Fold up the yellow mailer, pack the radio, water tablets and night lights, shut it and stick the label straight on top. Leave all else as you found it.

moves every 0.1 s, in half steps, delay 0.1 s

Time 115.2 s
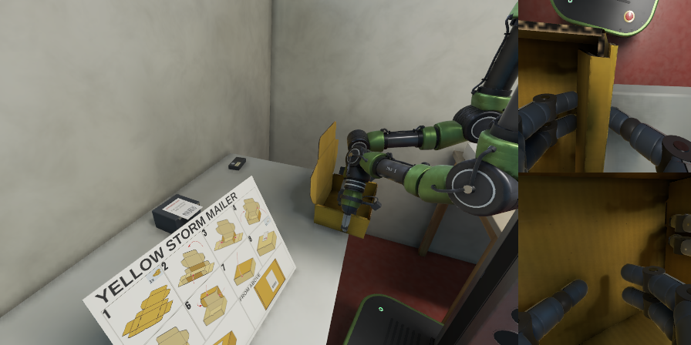C529 R581639440476587457458451424031t500476646i512523647m488523646e667558431 L572641406503600506452507413018t500506642i512470645m488470645e604558341

L497492501538500479500t500480490i500517496m500517496
Rt500479503 L499490502541500479500t500481490i500516495
L498488504541500479500t500481490m500514496
Rt500480503 L498488504541500479500t500480490i500511497
L497488505533500486500m500511497
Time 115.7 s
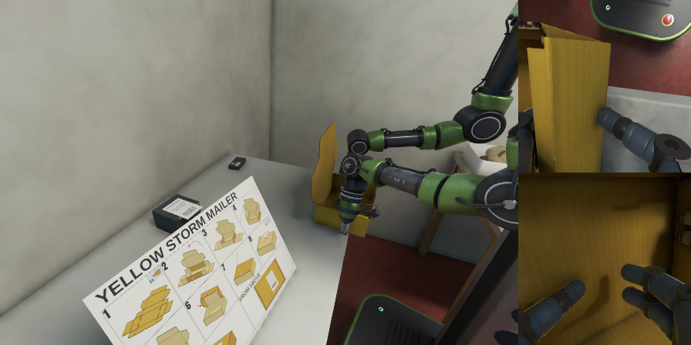C529 R581639441476587457458451423032t500474646i512523647m488523646e667558431 L572641405518594531455535418004t500501642i512479644m488479644e609557331

Rt500481503 Li500512496
Lt500480488i500513495m500512496
hold
Rt500482503 Lt500479487
hold
R504504497t500499502i500494500m500495500 Lt500483491i500510496m500509496
R500472500t500504500 L498494508t500487493i500507497m500506497
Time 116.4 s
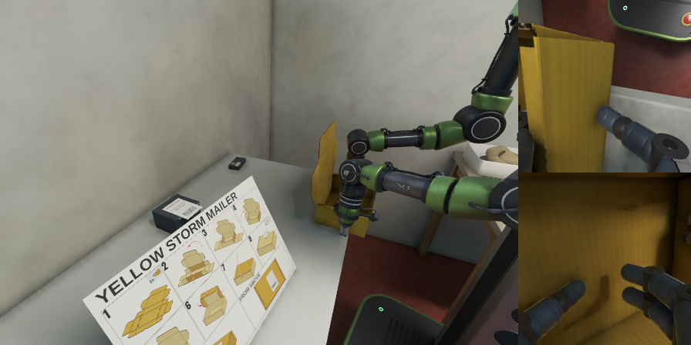C529 R581639441476587457458451423032t500474646i512523647m488523646e667558431 L572640405522589539457545422005t500501643i512479645m488479645e612557328

R496438500t500506499i500494499 Lt500489495i500505498m500504498
R492408502t500508499i500494500m500495500 L500498504t500491496i500504498m500504498
R485394503496502503500t500506499i500494499m500495500 L497500501504502497500t500494498
R470396502495504504500t500505500i500495500 L486500506503504499500t500495498m500505498
R446410496491506509500t500505500i500495500m500495500 L466498516503506499500t500496499i500505499m500505499
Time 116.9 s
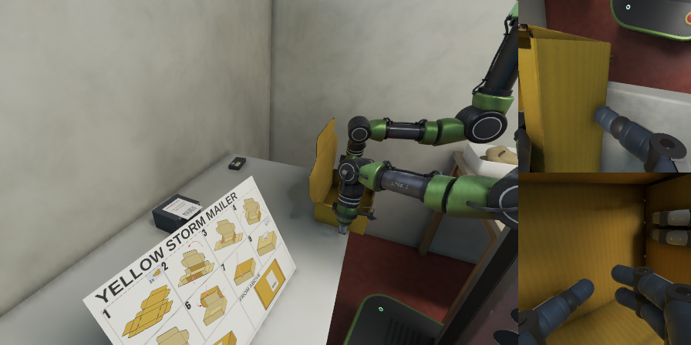C529 R579625441475586456458450424015t500482645i512514647m488515646e669558430 L571640406523589540457546423006t500500643i512476645m488476645e612557329

R416440483484508517500t500505500i500495500m500495500 L449500527502510501500m500504499
R392470470477508522500t500505500i500495500m500495500 L437498534500512500500t500496499i500504499
R374490465473510529500t500505500i500495500m500495500 L430500538500512500500t500494498i500507498m500506498
R368498464472512531500t500505500i500495500m500495500 L427498540500514500500
R365502464474512532500t500505500m500495500 L427498538502514501500
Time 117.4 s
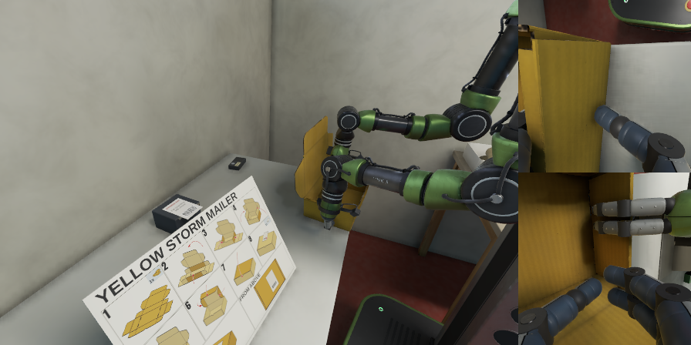C529 R560616437462576448462435434001t500490645i512507647m488509647e659558433 L560640412526588539452547426006t500499644i512476646m488476646e607558337

R369508462478512529500t500501500i500499500m500499500 L433498537502512501500t500495498m500507498
R378520458484510521500t500504499i500496499m500497499 L441498530502510501500
R399526460490510515500t500507496i500493497m500494497 L453498525502508501500
R436520471t500511495i500491496m500492496
R472512485498504504500t500508496i500493497m500494497 L487498507
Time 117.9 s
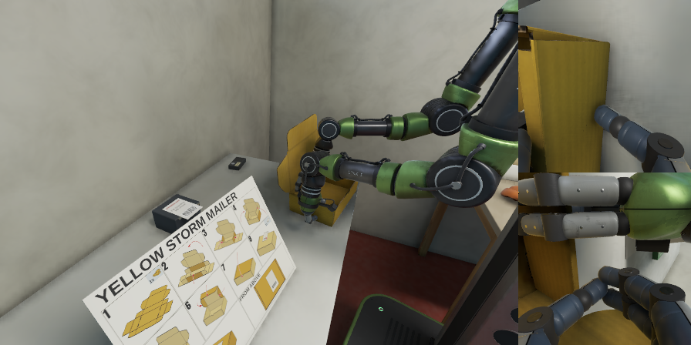C529 R534618429447562442468422446000t500495644i512503646m488504646e643554435 L548640419529588537446547430006t500499644i512476646m488476646e598558349

Rt500501500i500499499m500500501
Ri500499500m500500501
hold
L502498501500500500500
hold
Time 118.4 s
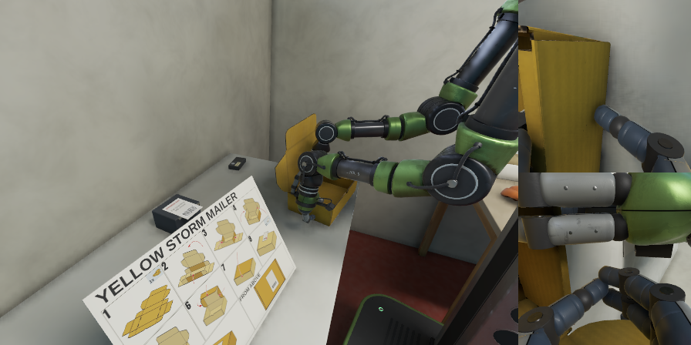C529 R532619428446561442469422447000t500495645i512503646m488504646e640553435 L547640419529588537446547430006t500499644i512476646m488476646e596558350

hold
hold
hold
R510516507
R515532515
R513542514
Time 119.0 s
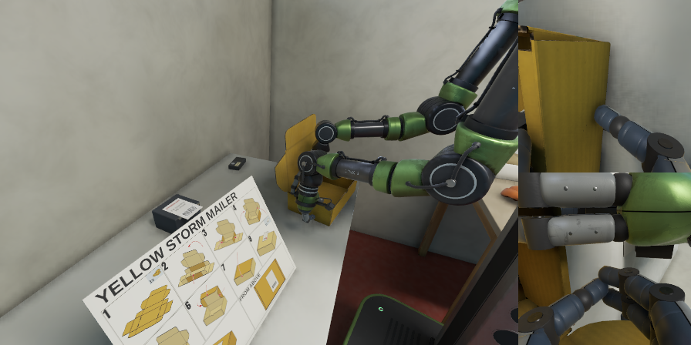C529 R532620428446561442469422446000t500495645i512503646m488504646e640553436 L547640419529588537446547430006t500499644i512476646m488476646e596558350

R509542509
R507536504t500502499i500494497m500494497
Rt500506496i500486493m500486493
Rt500510493i500479489m500479489
Rt500511493i500477488m500478488
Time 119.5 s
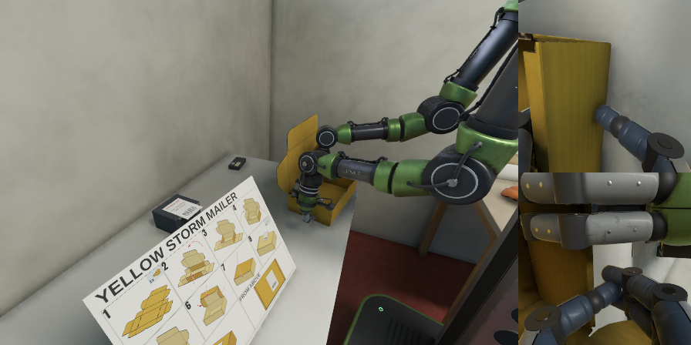C529 R534625430446561442469422446000t500506639i512506647m488506647e639553436 L547640419529589537445546430006t500500645i512476646m488477646e596558350

Rt500507495i500480489m500480490
Ri500482490m500482491
R503514499 Lt500497499i500503499m500503499
R503518499t500505495i500483491 Lt500499500i500499500m500499500
R503520499 Lt500502500i500498500m500498500
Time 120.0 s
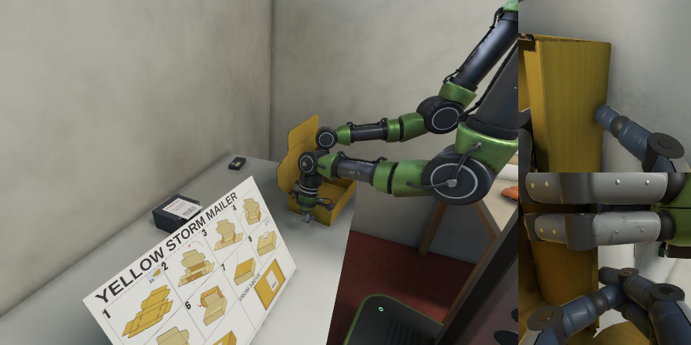C529 R534626430446561442469422446000t500510636i512502645m488503645e639553436 L547640419529588537445547430007t500500645i512476646m488476646e596558350

R501520498t500504496m500484492 Lt500503499i500497500m500497500
R501518498m500484492 Lt500503499i500496500m500496500
Rt500504498 Lt500512499i500492500m500492500
R503506499 Lt500520501
R503484499i500482491m500484491 Li500497501m500497501
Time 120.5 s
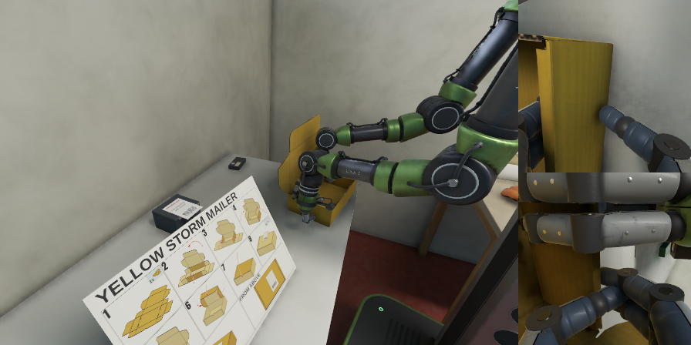C529 R534626430446561442469422446000t500511634i512501645m488501645e639553436 L547640419529588537446547430017t500506645i512471646m488471646e596558350

R501466498 Li500502501m500502501
R500452496t500506497 Li500505501m500505501
R515446510500500500500t500508497 Lt500502500i500506500m500507500
R541452538501500498500t500508496i500486491m500486492 Li500507500m500507500
R566460560506500492500 Li500506500
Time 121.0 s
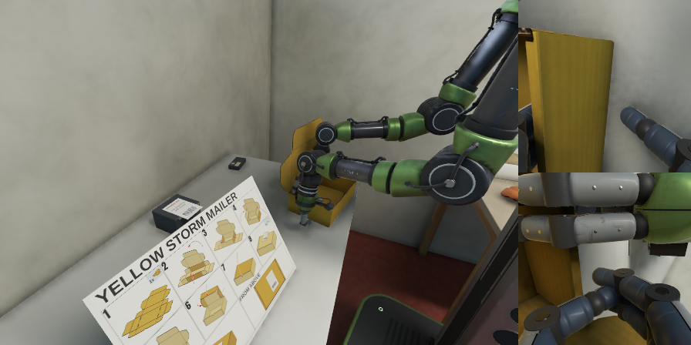C529 R534621430446562442468422446000t500508636i512498644m488499644e641554436 L546640420529588537446547430035t500523646i512471647m488472647e596558350

R583468569511500483500t500505498i500488493m500489494
R591476567516502474500t500506497i500487493m500487493
R596478562520502470500
R598480559522502467500t500501500i500492496m500492496 L501500498
R599480557525502466500t500496503i500496499m500497499
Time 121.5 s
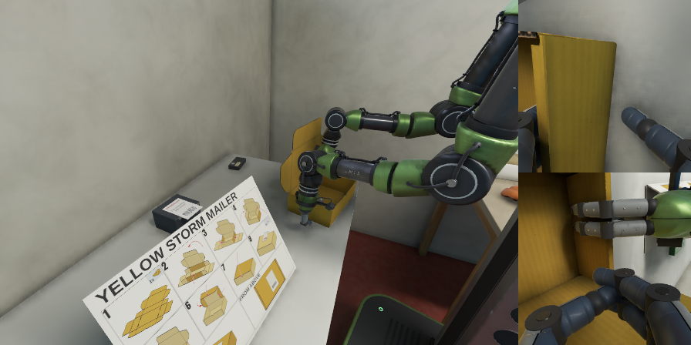C529 R549614443453572448459431441000t500508637i512499644m488499644e651556436 L547640420529588537446547430030t500524646i512476647m488476647e596558350

R584484547520502470500t500491505i500500501m500501501
R555490529t500487506i500504502m500504502
R526494514506500489500m500504502
R509498505
Rt500489505
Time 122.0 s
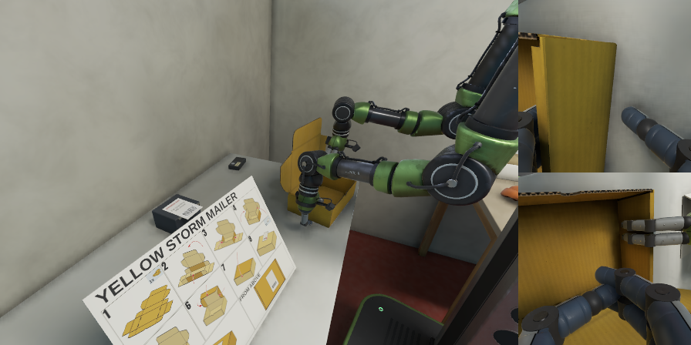C529 R564612452466584458448446434000t500506637i512500646m488501646e655557435 L547640419529588537446547430030t500524646i512477647m488476647e596558350

hold
Ri500503502
Rt500489505i500504502m500504502
hold
R502498496 L503498499
Rt500489504i500505502m500505502
hold
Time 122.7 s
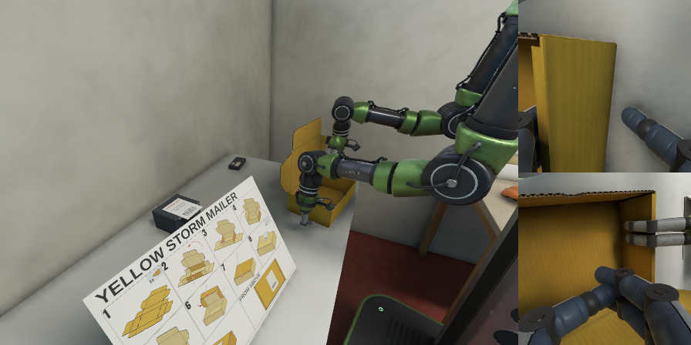C529 R564612452467585458447447433000t500504637i512500647m488500646e655557435 L547640419529588537446547430030t500524646i512477647m488477647e596558350

R503500499
Rm500506503
Ri500506503
R504498502500502500500t500491503i500507503m500507503 L501498498t500504500i500496500m500497500
R517498516501516498500t500481505i500518505m500518505 L501484498t500512500i500488500m500488500
R531498535503530495500t500462506i500536506m500536506 L501464498t500520500i500480500m500480500
R544498549504542493500t500454505i500547504m500547504 L503426499
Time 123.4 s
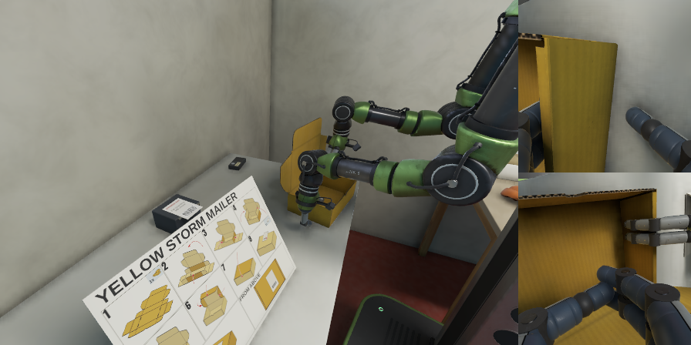C529 R565612453466585460444447436000t500493639i512507649m488508649e655557435 L547639419529588537446547430043t500531646i512470647m488470647e596558350

R549500553503548490500t500462502i500533500m500533500 L503392499
R550498556503550490500i500520497m500520497 L503366499
R550500556501550489500t500490501i500510496m500509496 L501364498500498500500
R547500557500550491500t500498501i500505497 L494400486499486497500
R547498557500550491500i500502498m500502498 L483444473496470495500
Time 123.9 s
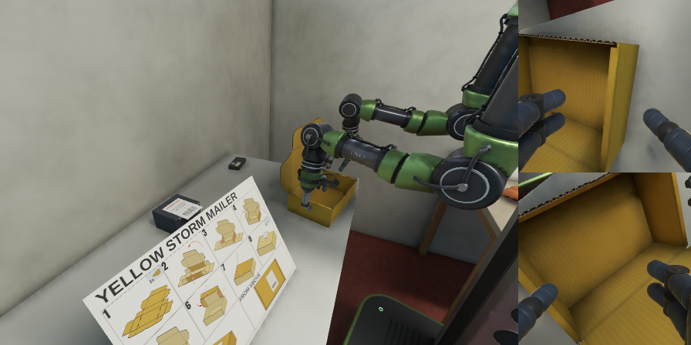C529 R575612465460588474423453457083t500449643i512548650m488548649e661558435 L547616419528588537446547430070t500544646i512457647m488457647e599558347

R549498558500550491500t500501501 L475478462494458494500
R549498558501550494500t500501501i500500499m500500499 L470492459494452494500
R549500558503550499500t500501501m500499499 L470496459494450494500
R549500558504550502500i500500499 L470498459495450493500
R548500559504550502500 L466498462495450493500
